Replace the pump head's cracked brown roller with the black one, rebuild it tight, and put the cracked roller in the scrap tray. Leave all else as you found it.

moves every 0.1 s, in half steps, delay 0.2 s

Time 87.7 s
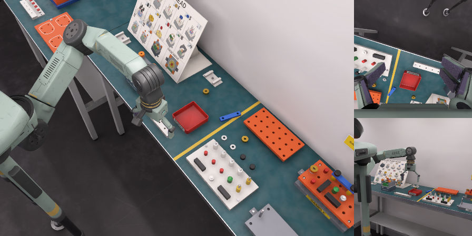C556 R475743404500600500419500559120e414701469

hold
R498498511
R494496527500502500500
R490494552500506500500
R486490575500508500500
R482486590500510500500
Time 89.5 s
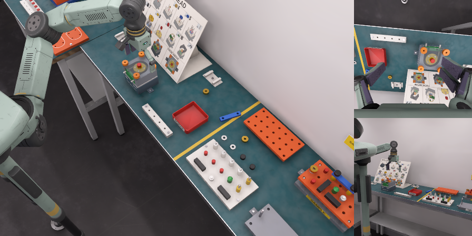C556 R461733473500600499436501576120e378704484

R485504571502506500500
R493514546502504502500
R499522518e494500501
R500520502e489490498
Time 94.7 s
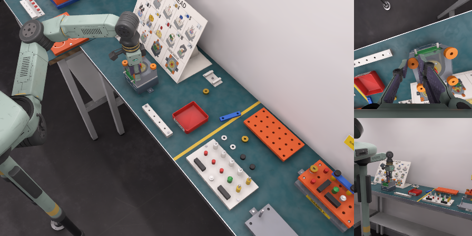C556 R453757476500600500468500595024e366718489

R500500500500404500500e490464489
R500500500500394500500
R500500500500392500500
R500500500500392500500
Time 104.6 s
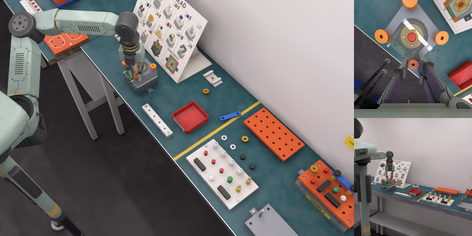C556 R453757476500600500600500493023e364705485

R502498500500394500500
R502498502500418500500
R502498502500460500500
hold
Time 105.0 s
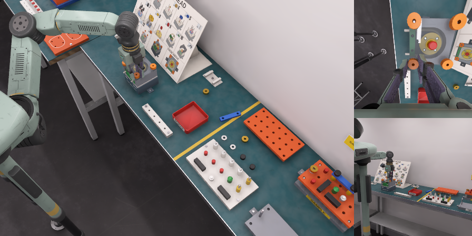C556 R453757476500600500574500568023e363704485

hold
R502498502500500500510
R502498502500500500509
hold
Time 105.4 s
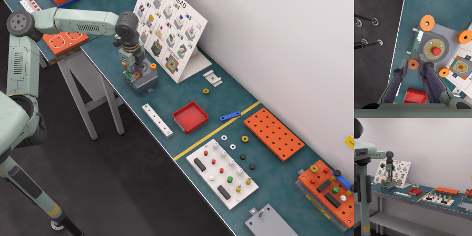C556 R453757476500600500561500580023e363702484

hold
R498500500500508500500
R498502500500546500500
R500502500500586500500e505536515
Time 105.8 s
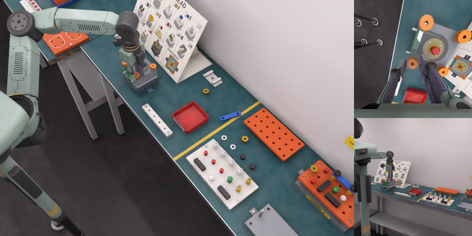C556 R453756476500600500560500580032e364702484

R500500500500602500500
R500500500500608500500
R500500498500606500500
R500500500500606500500
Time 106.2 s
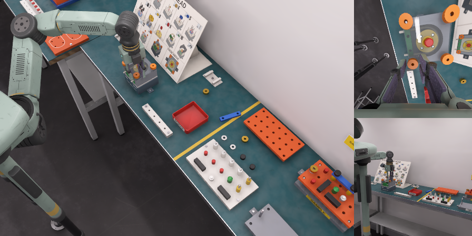C556 R453756476500600500593500537032e364708486

R500502500500606500500e505518505
R500500500500608500500e502506502
R500500500500606500500
R500500500500606500500e500498500
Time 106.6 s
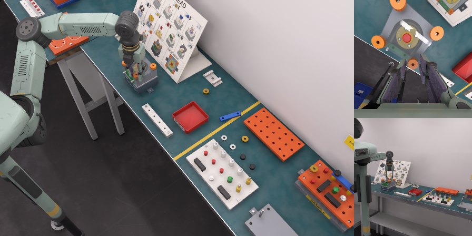C556 R453757476500600500591500457032e365714488

R500502500500606500500
R500500500500608500500e498494498
R500500500500606500500e495490497
R500498500500608498500
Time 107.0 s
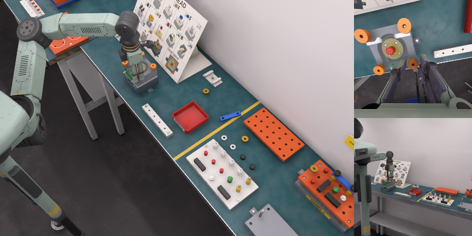C556 R453757476500600500531500405032e366715489

R500500500500606498500e498500500
R500502500500606500500
R500498500500606500500e500494498
R500500500500608500500e502494498
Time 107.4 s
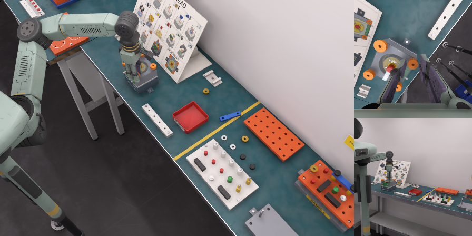C556 R453757476500600500452500412032e365714489

R500500500502608500500
R500500500500604500500e500500500
R500500500500608500500e498496498
R500498500500608500500e498494498
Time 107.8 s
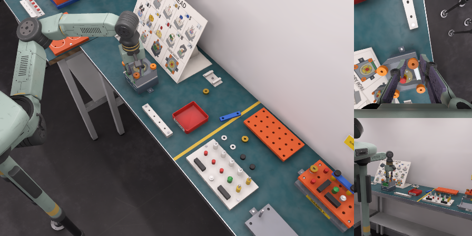C556 R453756476500600500403500474032e366715489

R500500500500606500500e498494498
R500500500500606500500
R500500500500606500500e500500500
R500502500500600500500e498494498
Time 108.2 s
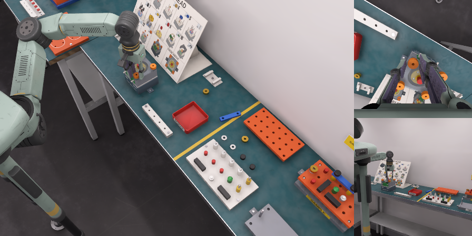C556 R453756476500600500415500553032e365714488

R500500500500564500500
R500500500
hold
hold
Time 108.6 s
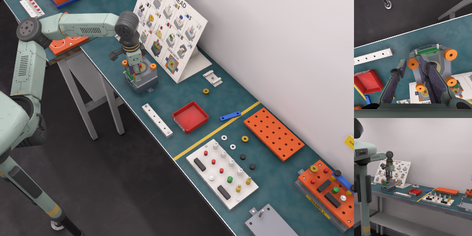C556 R453757476500600500467500594032e366714489

R500500500500500500482
hold
hold
hold
hold
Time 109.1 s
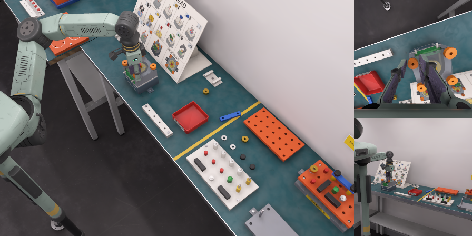C556 R453757476500600500468500595028e366715489

hold
hold
hold
R498500500500476500500
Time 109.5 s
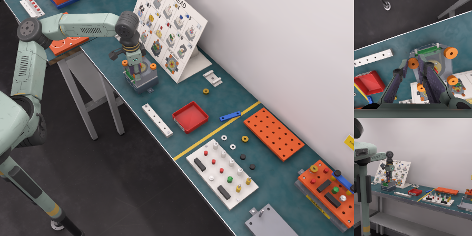C556 R453757476500600500468500595023e366715489

R498500500500432500500
R498500500500402500500
R498500500500394500500
R498500500500392502500
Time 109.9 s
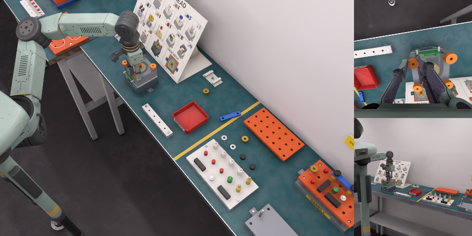C556 R453757476500600500446501584023e365713488

R498500500500392502500e496470488
R498500500500394502500e499488496
R498500500500392502500e502500500
R500500500500392500500e502500500
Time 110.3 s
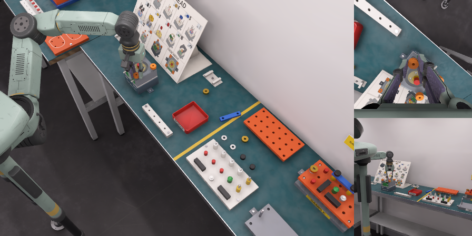C556 R453757476501600500402501520023e364706486

R500500498498394500500e499492496
R500500498498394500500e502500500
R500500498498394500500e502500500
R500500498498394500500e503508504
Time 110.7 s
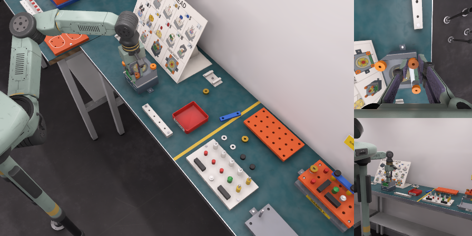C556 R453757476501600500419501442023e363705485

R500500498498394500500
R502500498498394500500e502498500
R502500500498392500500e502502502
R502500500498394500500e503510504
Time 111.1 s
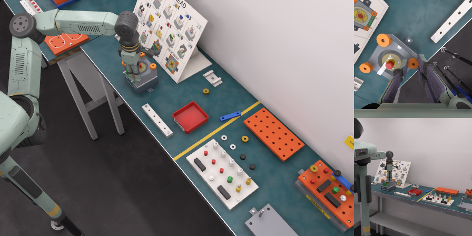C556 R453756476500600500486500401023e363705485

R502500500500394500500e500504502
R502500500500392500500e500498500
R502500500500394498500e500500500
R502500500500392500500e500502500
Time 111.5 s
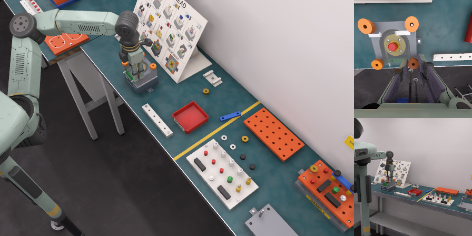C556 R453756476500600500564500423023e364705485

R502500500500392500500e500504502
R502500502500392500500e500504502
R502500502500394500500e500504502
R502500502500394500500
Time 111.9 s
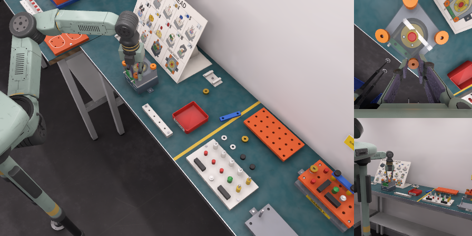C556 R453756476500600500600500493023e364706486

R502500502500394500500e497492496
R500500502500418500500e500506502
R500500502500462500500
hold
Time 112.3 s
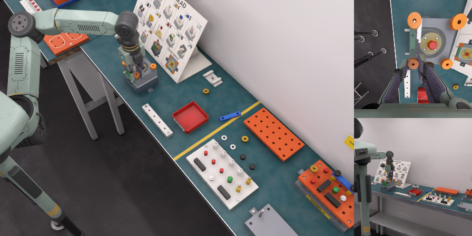C556 R453756476500600500573500568023e364704485

hold
R500500502500500500510
R500500502500500500509
hold
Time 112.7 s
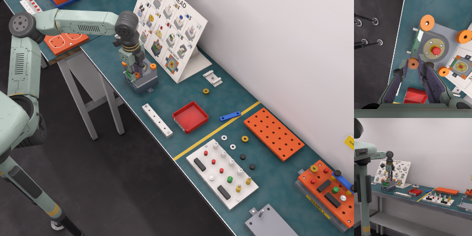C556 R453756476500600500561500580023e364705485

hold
R500500500500508500500
R500500500500546500500
R500500500500586500500e506534513
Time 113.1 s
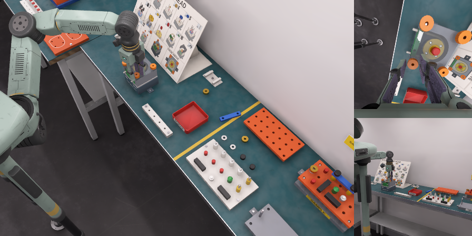C556 R453756476500600500560500580032e364705485

R500500500502604500500
R502500500500606500500
R500500500500606500500
R500500500500604500500e500506502
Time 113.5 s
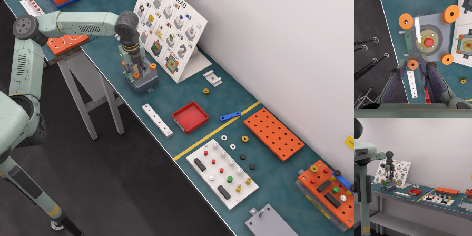C556 R453756476500600500593500537032e365710487

R500502500500606500500
R500500500502606500500e503510504
R500500500500606500500e498494498
R500500500500606500500
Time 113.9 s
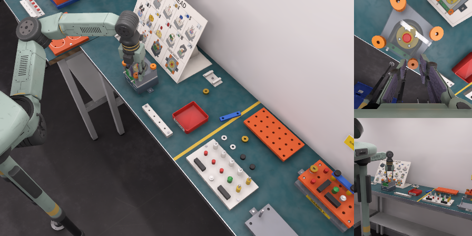C556 R453756476500600500591500458032e366714489

R500500500500608500500e498496498
R500500500500608500500
R498500500500606500500e500506502
R500500500500608500500e498494498
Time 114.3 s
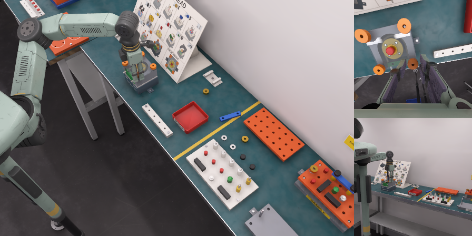C556 R453756476500600500531500405032e366714489

R500500500500606500500
R500500500500608500500e498494498
R500500500500606500500
R500500500500608500500e500506502
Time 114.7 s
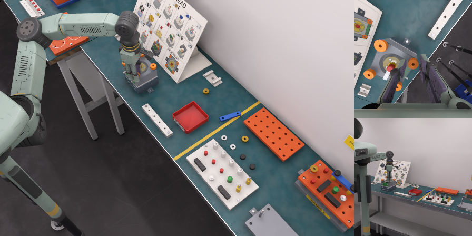C556 R453756476500600500452500412032e366715489

R500502500500606500500e498496498
R500500500500608500500
R500498498500608500500e498494498
R502500500500606500500e498494498
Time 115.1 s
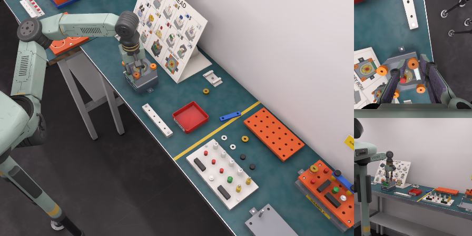C556 R453757476500600500403500474032e366714489

R500500500500606500500e502506502
R500500500500604500500e500498500
R500500500500606500500
R500500500500600500500
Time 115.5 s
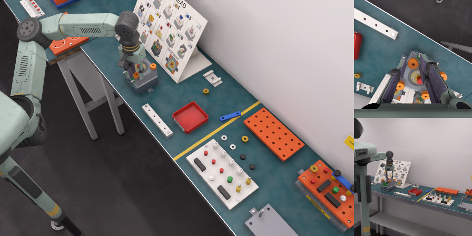C556 R453756476500600500415500553032e366715489

R500502500500564500500
hold
hold
R500500500500500500500
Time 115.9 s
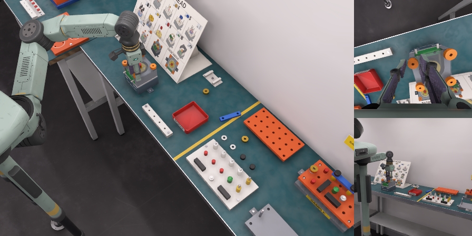C556 R453756476500600500466500594032e366718490

hold
R500500500500500500482
hold
hold
hold
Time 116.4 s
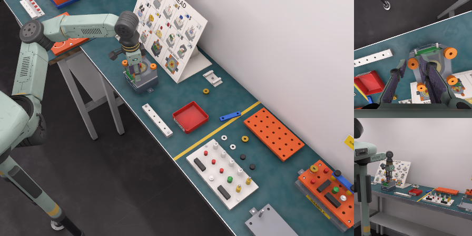C556 R453756476500600500468500595031e366718490

hold
hold
hold
hold
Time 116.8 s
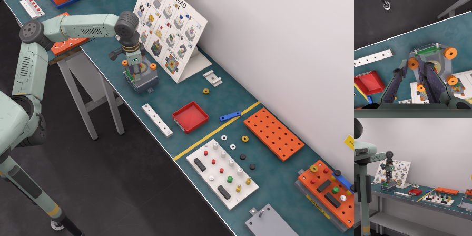C556 R453756476500600500468500595024e367718490

R500500502500492500500
R500500502500454500500e495480495
R500498502500414500500
R500500500500398500500
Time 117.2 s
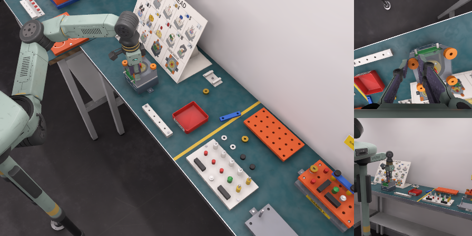C556 R453756476500600500466500594023e366718490

R500500500500394500500
R500500500500392500500
R500500500500394500500
R500498500500392500500e496478490
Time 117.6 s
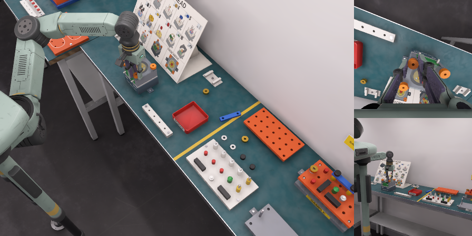C556 R453756476500600500412500547023e365711488

R500498500498392500500e497492496
R500498500500392500500e497490496
R500500500500392500500e500498500
R500500500500394500500e500500500
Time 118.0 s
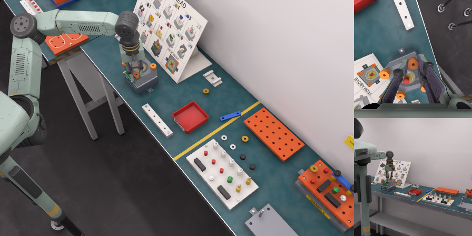C556 R453756476500600500405500469023e364706486

R500498500500392500500e500504502
R500498500500394500500e500500500
R500498500500392500500e500504502
R500498500500394500500
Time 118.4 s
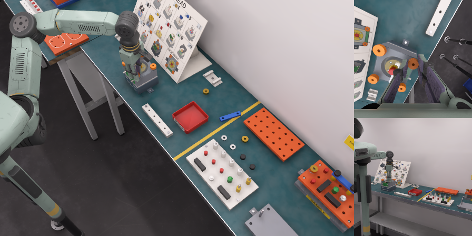C556 R453756476500600500457500410023e364706486

R500500500500392500500e500500500
R500500500500394500500e500502500
R500498500500394500500e500506502
R500500500500394500500e500500500
